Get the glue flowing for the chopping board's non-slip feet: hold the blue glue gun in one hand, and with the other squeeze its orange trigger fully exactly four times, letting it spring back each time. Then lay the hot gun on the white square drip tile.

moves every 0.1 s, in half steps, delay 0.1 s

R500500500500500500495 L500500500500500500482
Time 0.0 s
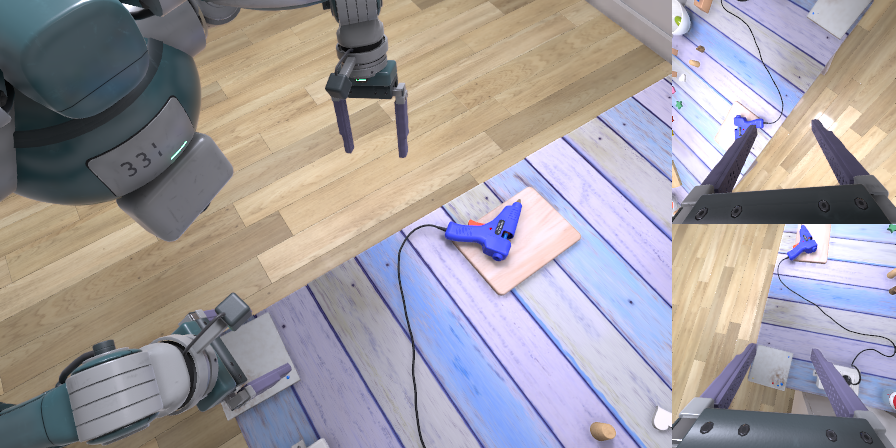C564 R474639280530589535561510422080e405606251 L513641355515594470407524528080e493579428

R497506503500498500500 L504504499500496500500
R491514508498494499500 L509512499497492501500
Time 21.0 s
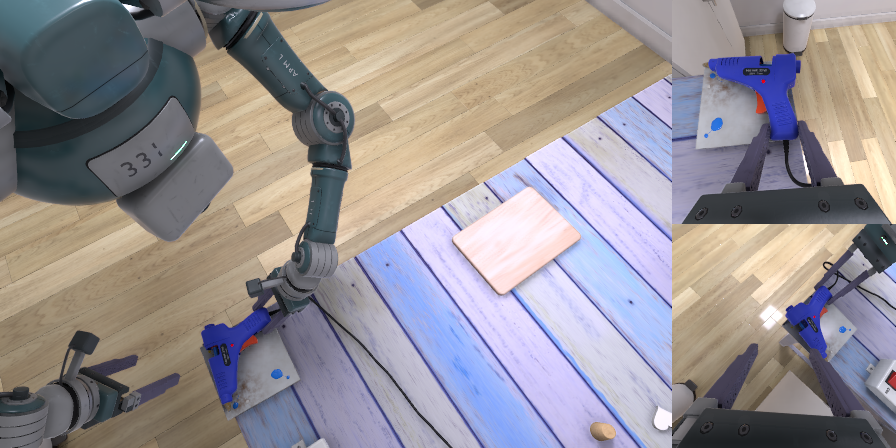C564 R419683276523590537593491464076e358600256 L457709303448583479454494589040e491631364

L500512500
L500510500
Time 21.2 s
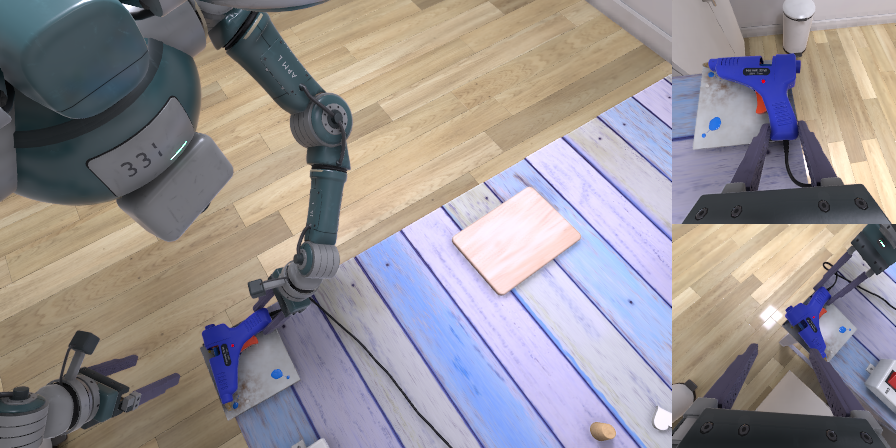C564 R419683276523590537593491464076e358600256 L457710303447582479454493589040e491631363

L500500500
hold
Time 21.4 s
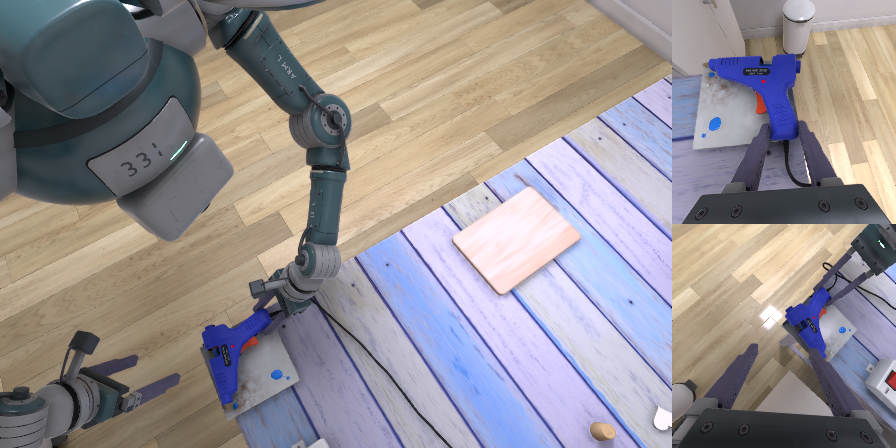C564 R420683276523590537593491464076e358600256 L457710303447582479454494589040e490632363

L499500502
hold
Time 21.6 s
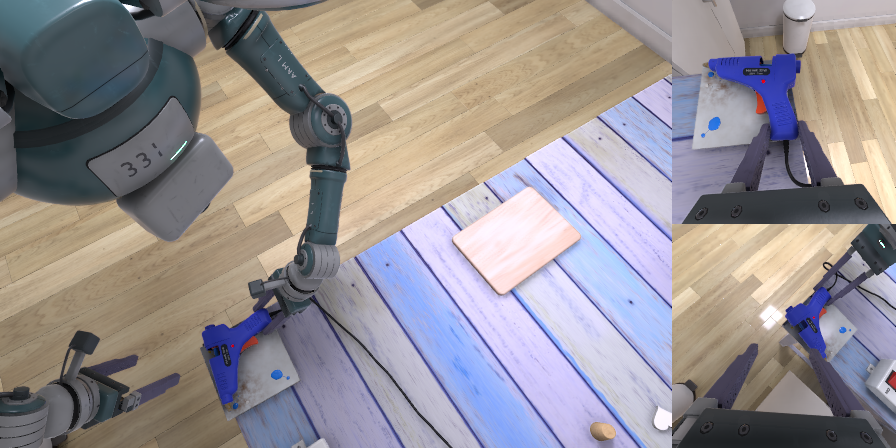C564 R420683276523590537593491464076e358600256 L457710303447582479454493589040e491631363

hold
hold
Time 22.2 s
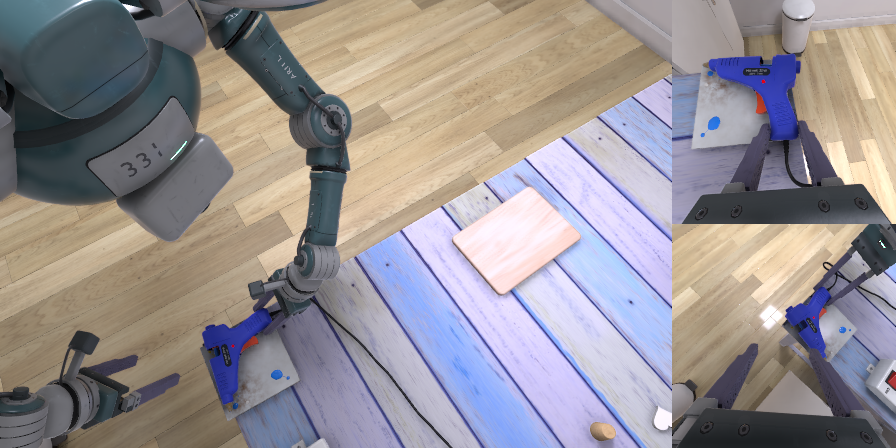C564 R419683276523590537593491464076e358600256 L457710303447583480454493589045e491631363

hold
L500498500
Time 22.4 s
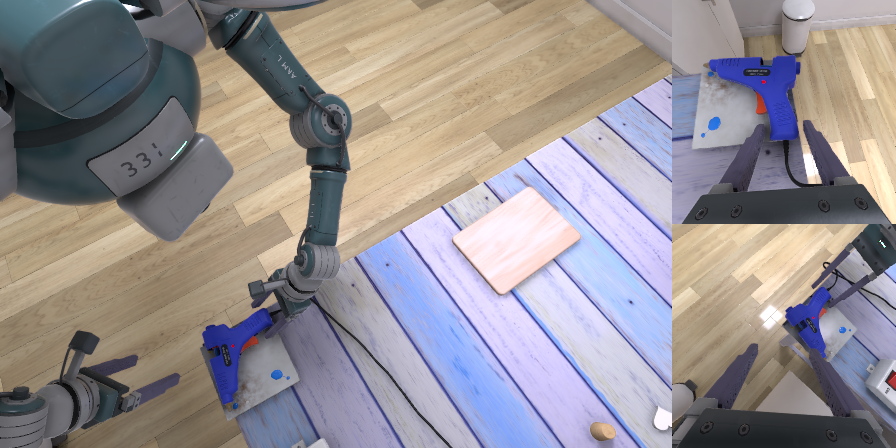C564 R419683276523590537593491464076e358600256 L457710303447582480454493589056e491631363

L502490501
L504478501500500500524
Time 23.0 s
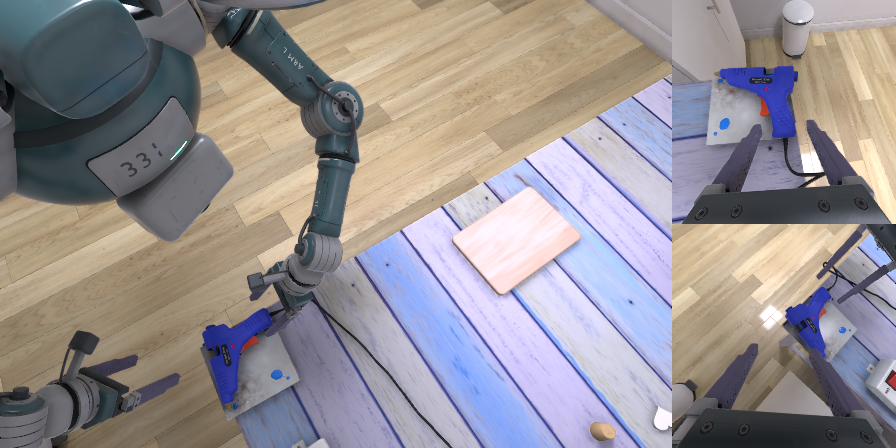C564 R419683276523590537593491464076e358600256 L459700304447583479454493589070e495628366

L523416508
L518432508
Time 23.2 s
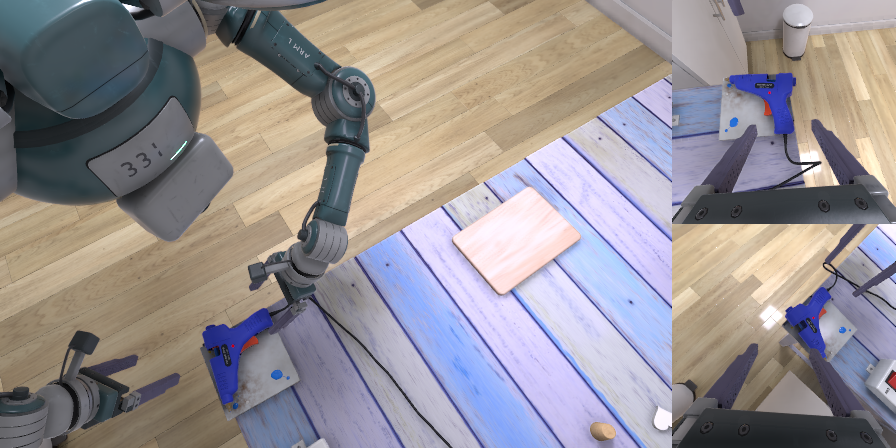C564 R420683276523590537593491464076e358600256 L461691305448583479454493589080e500624368

L513452506
L509468505
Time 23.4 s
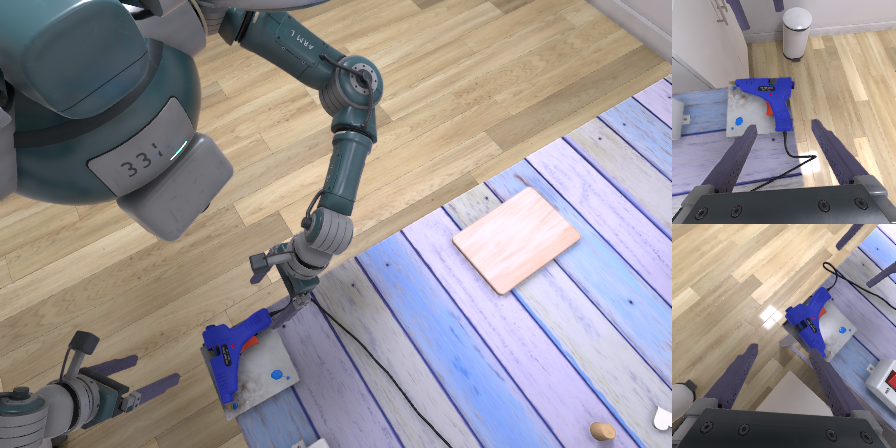C564 R419683276523590537593491464076e358600256 L463685305447583479454493589080e503621370

hold
L500494500
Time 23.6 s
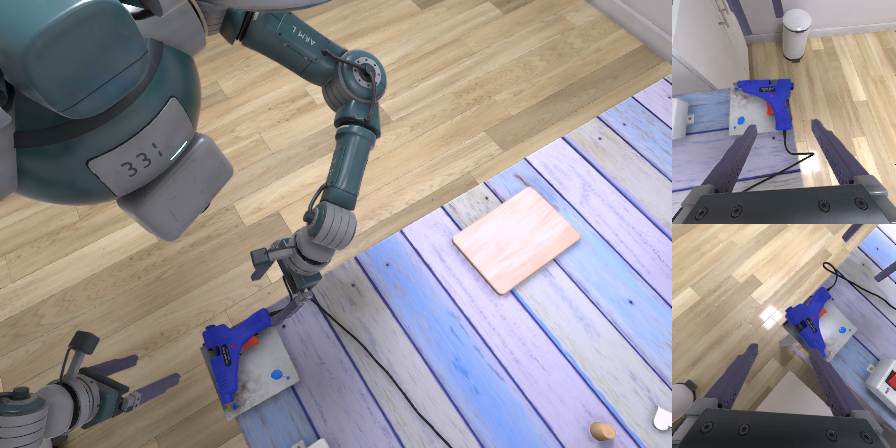C564 R419683276523590537593491464076e358600256 L464682306447582479454493589080e504619372

hold
hold
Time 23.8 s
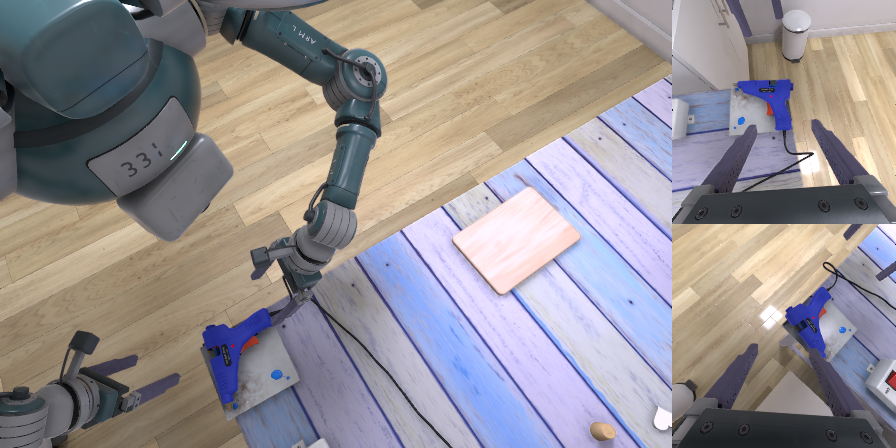C564 R419683276523590537593491464076e358600256 L464682306447582480454493589080e504619371

hold
hold
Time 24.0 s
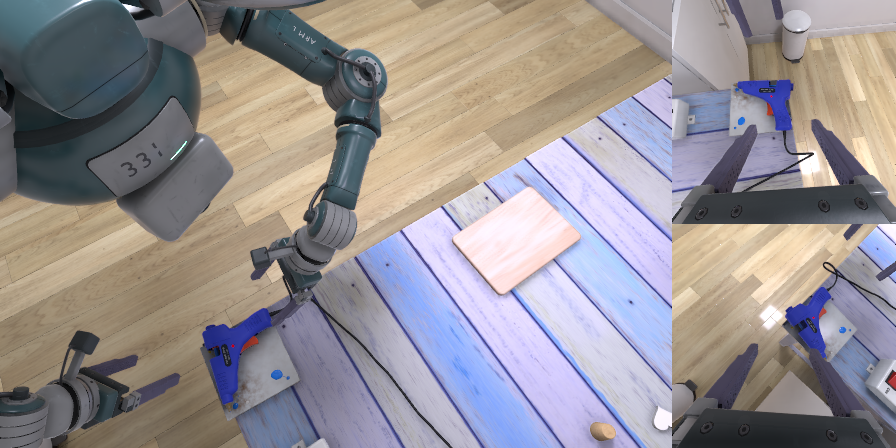C564 R419683276523590537593491464076e358600256 L464682306447582480454493589080e504619371

hold
hold
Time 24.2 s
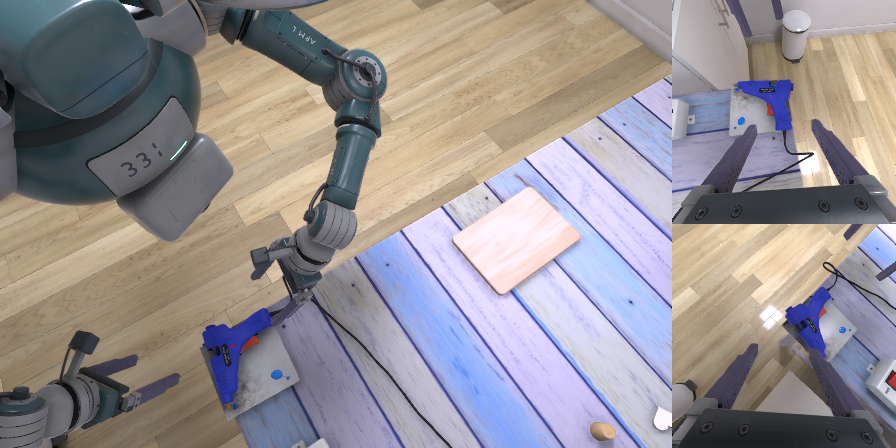C564 R419683276523590537593491464076e358600256 L464682306447582480454493589080e504619371

hold
hold
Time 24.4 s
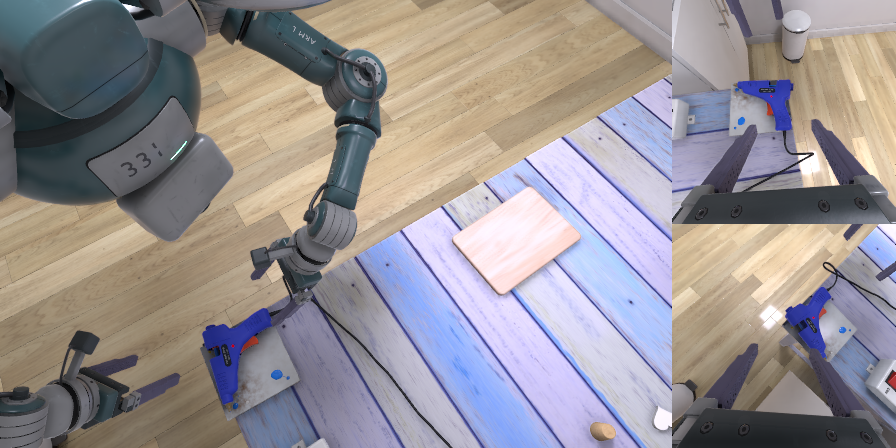C564 R420683276523590537593491464076e358600256 L464682306447582480454493589080e504619371

done
